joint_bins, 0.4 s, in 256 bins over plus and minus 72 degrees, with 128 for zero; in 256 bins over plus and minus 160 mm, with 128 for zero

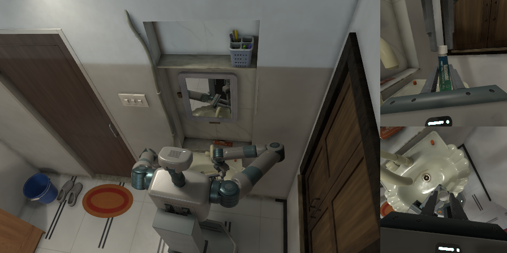R joints 72 34 -103 134 -118 85 -40, 386 -125 1006, 2 -2 -100, -61 -80 0, 38. L joints 46 23 -125 97 -92 -49 -42, 386 -121 934, 38 -93 0, -92 -38 6, 33. Torso joints 921. Base. Camera -476 -379 2827, 54 25 -80, 24 -96 -14

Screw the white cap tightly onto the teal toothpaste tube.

139 124 115 128 129 118 51 76 128 128 128 128 128 128 128 60 128 128 128 128
